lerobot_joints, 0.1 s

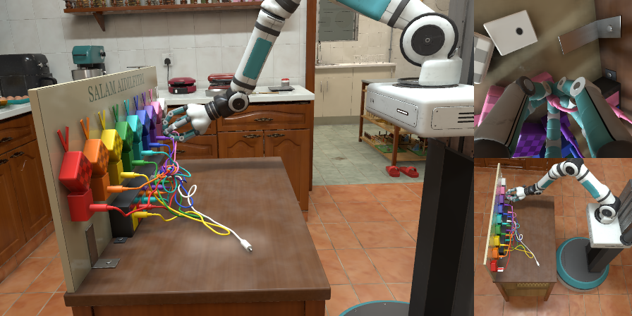R joints 29 52 100 -40 -42 -89, 751 -258 932, 91 -1 -41, -11 95 -28, 5, tips 0 -9 145, 7 -2 143, 4 8 143, -6 11 145, -15 -6 143. Torso joints 722. Base. Camera 515 908 1184, 1 -96 -28, -100 0 -4
{"j1.pos": 29.0, "j2.pos": 52.2, "j3.pos": 99.8, "j4.pos": -39.7, "j5.pos": -42.4, "j6.pos": -88.6, "grip.pos": 3, "thumb_x.pos": 0.0, "thumb_y.pos": -9.2, "thumb_z.pos": 144.8, "index_x.pos": 7.5, "index_y.pos": -1.9, "index_z.pos": 142.8, "middle_x.pos": 4.3, "middle_y.pos": 8.3, "middle_z.pos": 143.4, "ring_x.pos": -6.3, "ring_y.pos": 11.1, "ring_z.pos": 145.2, "little_x.pos": -15.0, "little_y.pos": -5.6, "little_z.pos": 142.8, "t1.pos": 722.1, "forward.pos": 0.0, "left.pos": 0.0, "turn_left.pos": 0.0}

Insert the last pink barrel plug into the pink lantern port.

{"j1.pos": 28.7, "j2.pos": 52.7, "j3.pos": 98.7, "j4.pos": -39.9, "j5.pos": -41.9, "j6.pos": -88.3, "grip.pos": 23, "thumb_x.pos": 0.0, "thumb_y.pos": 20.8, "thumb_z.pos": 119.5, "index_x.pos": -27.5, "index_y.pos": 8.8, "index_z.pos": 105.9, "middle_x.pos": -16.4, "middle_y.pos": -23.0, "middle_z.pos": 105.6, "ring_x.pos": 17.4, "ring_y.pos": -24.2, "ring_z.pos": 104.2, "little_x.pos": 19.4, "little_y.pos": 6.5, "little_z.pos": 110.2, "t1.pos": 722.1, "forward.pos": 0.0, "left.pos": 0.0, "turn_left.pos": 0.0}
